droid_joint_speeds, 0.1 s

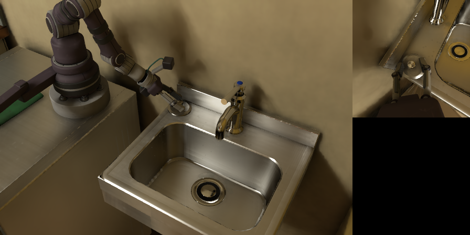R joints 23 49 20 132 -22 -26 120, 282 91 900, 53 46 -72, 66 -75 0, 39. Camera 688 -552 1513, -40 63 -66, 85 53 -1

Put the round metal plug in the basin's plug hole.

[0.00, 0.00, 0.00, 0.00, 0.00, 0.00, 0.00, 1.00]
